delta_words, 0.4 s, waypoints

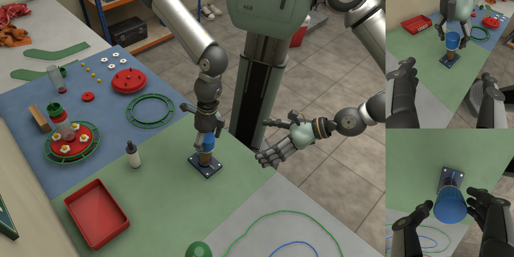R 44 718 559, 1 100 0, 46 -1 89, 68, tips 0 -43 145, 23 41 146, 0 42 147, -23 42 146. L 222 656 511, -80 58 19, 22 -1 97, 126, tips 0 76 145, 23 -74 147, 0 -74 147, -23 -74 147. Base. Camera 862, 0 76 65, 100 0 0

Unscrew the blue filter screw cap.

R right 0 tipaway 1 cw 52 close 1t500500500i500500500m500500500r500500500 L right 0 B500500500
